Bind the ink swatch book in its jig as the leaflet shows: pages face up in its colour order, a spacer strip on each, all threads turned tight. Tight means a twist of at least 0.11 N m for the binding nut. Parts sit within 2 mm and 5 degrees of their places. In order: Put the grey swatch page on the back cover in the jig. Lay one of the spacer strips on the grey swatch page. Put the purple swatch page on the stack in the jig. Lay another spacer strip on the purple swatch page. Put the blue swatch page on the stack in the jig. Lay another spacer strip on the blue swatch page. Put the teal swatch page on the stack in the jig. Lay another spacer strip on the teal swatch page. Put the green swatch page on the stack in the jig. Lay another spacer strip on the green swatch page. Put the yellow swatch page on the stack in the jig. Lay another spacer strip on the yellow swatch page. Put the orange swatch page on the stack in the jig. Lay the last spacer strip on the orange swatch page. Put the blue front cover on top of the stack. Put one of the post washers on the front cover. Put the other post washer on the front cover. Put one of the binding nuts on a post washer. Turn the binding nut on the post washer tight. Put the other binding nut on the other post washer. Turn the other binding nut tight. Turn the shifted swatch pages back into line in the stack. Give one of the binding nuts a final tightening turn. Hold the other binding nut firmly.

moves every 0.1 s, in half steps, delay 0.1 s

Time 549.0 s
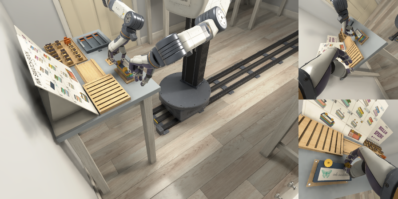C546 R449645466500600500402500482014t515533624i523560625m506564625r490543556l478541551e437591545 L482618396469595492553511416013t515467625i524440625m507439626r490460566l479461560e552588441

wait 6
Rt503525490
hold
hold
Ri499490497
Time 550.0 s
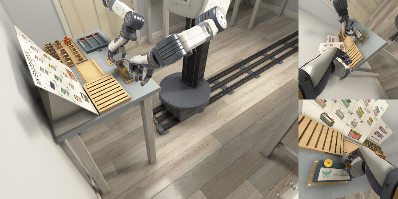C546 R449645466500600500402500482014t515533624i523560625m506564625r490543556l478541551e437591545 L482618396469595492553511416013t515467625i524440625m507439626r490460566l479461560e552588441

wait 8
Rt502525489m500484492
hold
hold
hold
